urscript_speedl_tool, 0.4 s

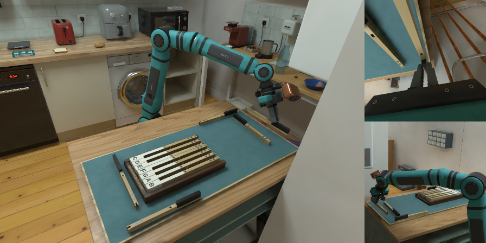R 462 551 878, 30 83 -47, 84 0 54, 10. Camera 1520, 2 55 83, 100 -4 0

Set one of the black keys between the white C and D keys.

speedl(in_tool([-0.018, -0.107, -0.052, 0.34, -0.01, 0.49]), a=5)
rq_move(255)
